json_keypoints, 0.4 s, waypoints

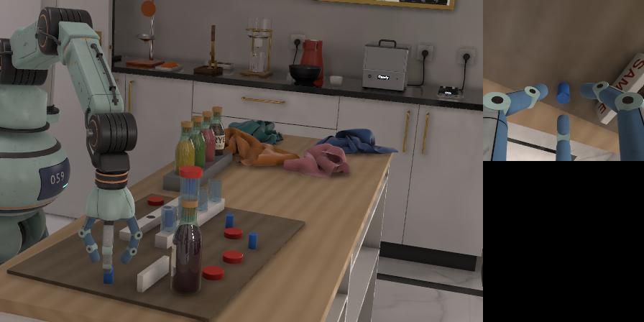R 481 -458 56, -1 0 -100, 99 -13 -1, 47, tips 0 -31 146, 28 16 146, -28 16 147. Base. Camera 1070 -1643 604, -26 93 -25, 96 29 6
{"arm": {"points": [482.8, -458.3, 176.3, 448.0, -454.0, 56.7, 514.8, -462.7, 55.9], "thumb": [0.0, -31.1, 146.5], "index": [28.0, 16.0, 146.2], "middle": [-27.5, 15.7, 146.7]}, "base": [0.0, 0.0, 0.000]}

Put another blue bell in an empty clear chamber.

{"arm": {"points": [482.7, -458.1, 166.9, 463.9, -456.1, 47.1, 498.9, -460.6, 46.7], "thumb": [0.0, -15.7, 146.4], "index": [13.2, 8.2, 146.2], "middle": [-13.6, 8.0, 146.7]}}
